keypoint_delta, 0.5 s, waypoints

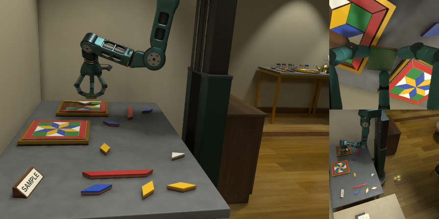R -305 313 1286, 0 100 -1, 18 -1 -98, 47, tips 0 -33 143, 27 16 140, -27 15 139. Base. Camera 419, 2 27 96, 100 -7 0

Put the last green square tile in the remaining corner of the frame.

R407492624511499488485500516t500505498i492494495m506496497 B500500500
